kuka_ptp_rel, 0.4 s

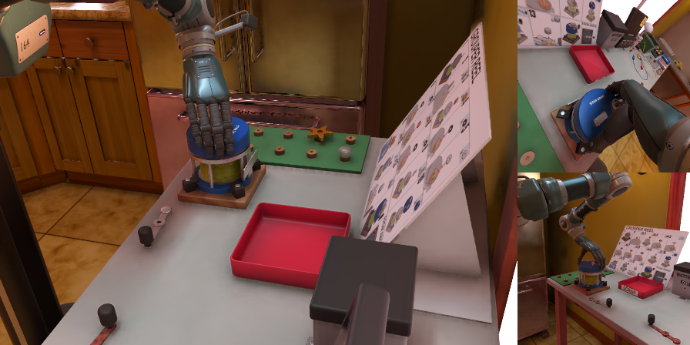R joints 110 22 -123 112 -96 95 -22, 473 -99 116, 0 0 -100, 31 -95 0, 96, tips 16 -18 120, 21 107 123, 4 106 126, -12 102 122, -28 100 104. Torso joints 714. Base. Camera 640 -951 554, -10 85 -52, 99 8 -6

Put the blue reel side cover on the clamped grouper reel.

PTP_REL {A1 -0.50, A2 -0.15, A3 -0.24, A4 -0.04, A5 -0.42, A6 -0.25, A7 0.36}
GRIP(94.0)
